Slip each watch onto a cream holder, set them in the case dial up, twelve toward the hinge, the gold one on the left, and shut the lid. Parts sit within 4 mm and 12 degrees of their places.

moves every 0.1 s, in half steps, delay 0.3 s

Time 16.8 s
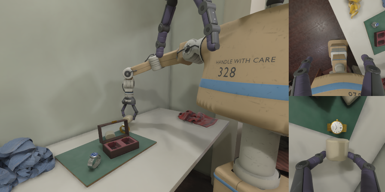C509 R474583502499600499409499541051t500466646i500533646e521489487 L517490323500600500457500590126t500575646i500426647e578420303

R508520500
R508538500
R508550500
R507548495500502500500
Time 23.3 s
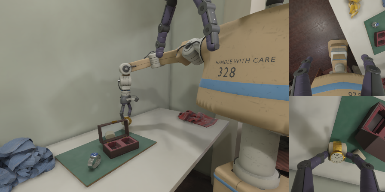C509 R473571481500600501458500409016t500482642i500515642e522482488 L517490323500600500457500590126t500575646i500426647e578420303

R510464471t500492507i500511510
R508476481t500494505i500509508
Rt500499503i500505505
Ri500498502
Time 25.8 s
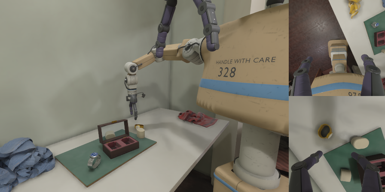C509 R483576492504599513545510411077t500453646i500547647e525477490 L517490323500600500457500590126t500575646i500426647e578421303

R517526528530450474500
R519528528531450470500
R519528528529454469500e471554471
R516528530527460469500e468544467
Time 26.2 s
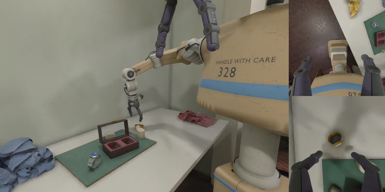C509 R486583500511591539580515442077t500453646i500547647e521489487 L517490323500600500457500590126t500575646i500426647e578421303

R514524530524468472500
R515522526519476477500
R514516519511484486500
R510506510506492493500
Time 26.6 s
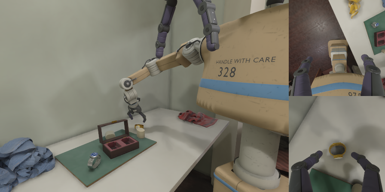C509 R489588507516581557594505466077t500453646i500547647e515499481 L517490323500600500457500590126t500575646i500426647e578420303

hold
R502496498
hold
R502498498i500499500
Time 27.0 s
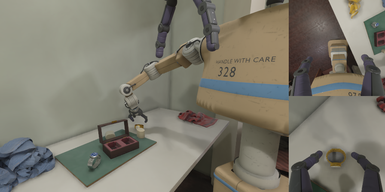C509 R490591510517576562596500473077t500453646i500547647e515502479 L517490323500600500457500590126t500575646i500426647e578420303

R502510498t500505500i500492500
R502522498t500502500i500497500
R502530498t500507500i500490500
R500536498t500499500i500502500
R502530500t500499500
R502520498
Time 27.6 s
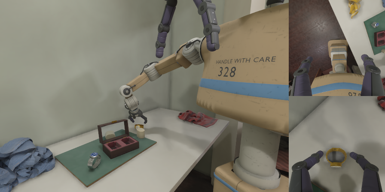C509 R490596509517576562596500473068t500457646i500541647e514505477 L517490323500600500457500590126t500575646i500426647e578420303

R504510499
hold
hold
R502494498
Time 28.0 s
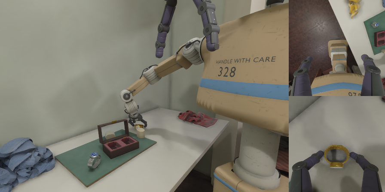C509 R490601509517576562596500473071t500456646i500543647e513509475 L517490323500600500457500590126t500575646i500426647e578420303

Rt500505500i500495500
R502496498
R502498498t500505500i500495500
Rt500505500i500495500
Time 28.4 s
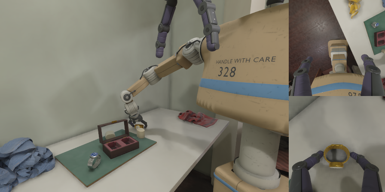C509 R490601510517576562596500473070t500457646i500543647e513509475 L517490323500600500457500590126t500575646i500426647e578420303

Rt500502500
Rt500509499i500486498
Rt500515497i500477495
Rt500517496i500474494
Rt500519496i500473494
hold
R502496498
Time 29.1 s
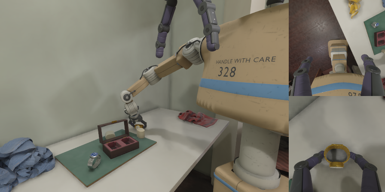C509 R490601510517576562596500473059t500462646i500538646e513509475 L517490323500600500457500590126t500575646i500426647e578420303

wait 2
R508480493498498500500
R515462485492498498500
R531458470469494493500
R542460454444490486500
R548466449427486487500
R545472450419484489500
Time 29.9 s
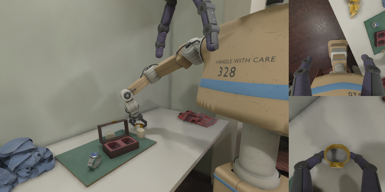C509 R493596506518582555597496476059t500462646i500538646e516502480 L517490323500600500457500590126t500575646i500426647e578420303

R542478454415480495500
R538480457414480500500
R538482457417480505500
R538482455418480511500
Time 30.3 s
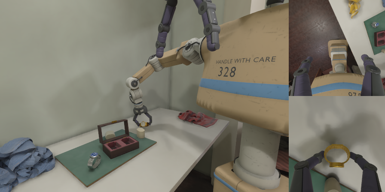C509 R501592496522597513597479492059t500462646i500538646e524483489 L517490323500600500457500590126t500575646i500426647e578420303

R541484449423484517500
R543486442427486517500
R540486425446490513500
R528488408474494507500
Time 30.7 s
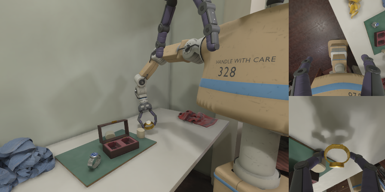C509 R509589485520590460598486517059t500462646i500538646e527480491 L517490323500600500457500590126t500575646i500426647e578420303

R496498401491498504500
R462510408
R453524433
R459532453
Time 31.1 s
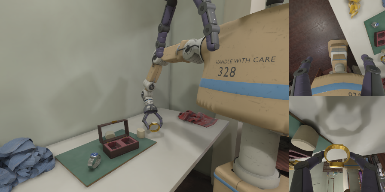C509 R514588465517574435597500525059t500462646i500538646e527481491 L517490323500600500457500590126t500575646i500426647e578420303

R477530475
R494524491
R503514496
hold
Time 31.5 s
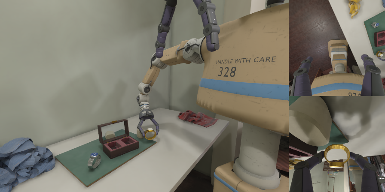C509 R506594454517574435597500526059t500462646i500538646e525489489 L517490323500600500457500590126t500575646i500426647e578420303

hold
hold
R502498498t500512498i500482497
Rt500503500i500496500
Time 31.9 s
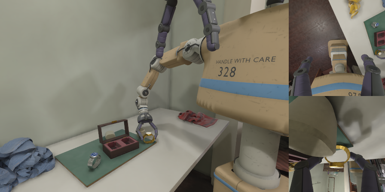C509 R506596454517574435597500525059t500462646i500538646e524492489 L517490323500600500457500590126t500575646i500426647e578420303

Rt500498500i500501500
R502494498t500496500i500503500
R502482500t500494500i500505500
R502466502t500495500i500505500
R492448517t500497500i500503500
R483442533500506500500i500501500
R481452543502528502500
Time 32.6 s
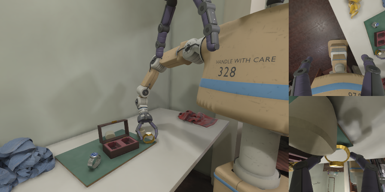C509 R505594454517574435597500525069t500457646i500542646e525489489 L517490323500600500457500590126t500575646i500426647e578420303

R485470544503552507500
R491480535498572508500
R495486525492582511500
R496492520485586511500
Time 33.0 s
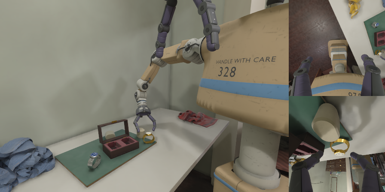C509 R501585461507575435599501512073t500455646i500544646e528479491 L517490323500600500457500590126t500575646i500426647e578420303

R496494518481586512500
R494494517476582515500
R494496517472574517500
R497496514475554513500e504578491
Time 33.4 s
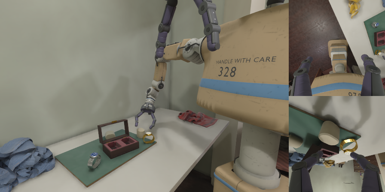C509 R498583468459569440586506449073t500455646i500544646e531481493 L517490323500600500457500590126t500575646i500426647e578420303

R498498510482536508500e520550500
R500500508488526508500e526530503
R503498505
hold
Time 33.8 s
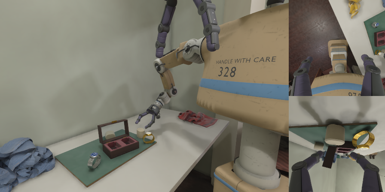C509 R496583471434557451560502420073t500455646i500544646e532495492 L517490323500600500457500590126t500575646i500426647e577421303

hold
hold
R502498500
R502500500t500501500i500499500
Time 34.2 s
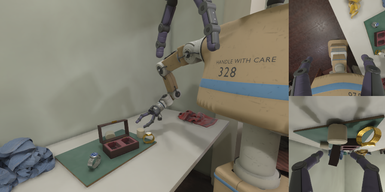C509 R495583472428553455553500415073t500455646i500544646e534497492 L517490323500600500457500590126t500575646i500426647e577421303

R502512498500502500500t500506500i500491500
R503524496t500501500i500499500
R503532496t500508499i500489499e521530498
R502534498t500501500i500501500e525530499
R504530501i500501500
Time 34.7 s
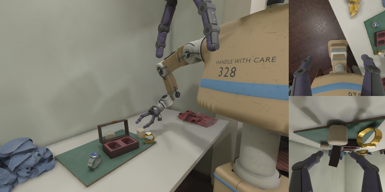C509 R495585472428553455553500415066t500458646i500540646e535500491 L517490323500600500457500590126t500575646i500426647e578421303

R502520498
hold
R502498500500502500500
hold
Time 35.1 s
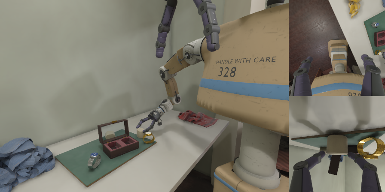C509 R495592472428553455553500415062t500460646i500539646e539505491 L517490323500600500457500590126t500575646i500426647e577421303

hold
R502498498t500505500i500495500
R502500498
Rt500505500i500495500
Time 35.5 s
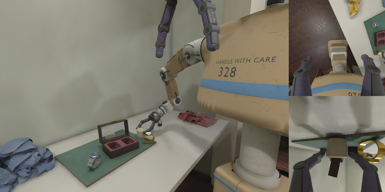C509 R495593472427553456552500414063t500460646i500540646e539506491 L517490323500600500457500590126t500575646i500426647e577421303

Rt500505500i500495500
Rt500501500i500499500
Rt500506499i500490499
R502494498t500513497i500480496
R504480499t500517496i500474493e501480506
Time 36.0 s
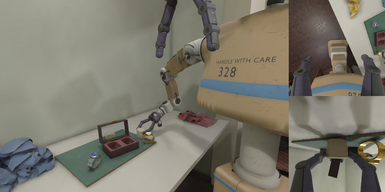C509 R495593472427553456552500414054t500465646i500535647e539506491 L517490323500600500457500590126t500575646i500426647e577421303

R507466497497502495500t500517496e496462511
R507468497482508478500t500518496i500474493
R505476497467516460500
R505482497460522447500
R505486497461526443500
